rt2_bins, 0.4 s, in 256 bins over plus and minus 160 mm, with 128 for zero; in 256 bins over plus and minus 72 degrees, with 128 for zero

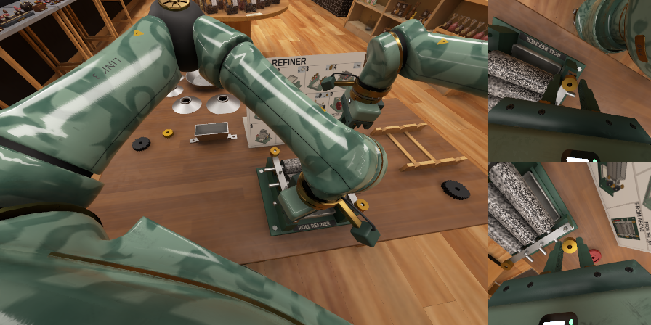R 567 -87 984, 0 0 -100, 97 22 0, 26. L 306 -33 947, 1 0 -100, -72 70 0, 35. Base. Camera 150 29 1319, 53 23 -82, 40 -92 0

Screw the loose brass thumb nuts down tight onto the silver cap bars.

0 123 132 123 128 128 134 255 128 128 128 128 128 128 174 128 128 128
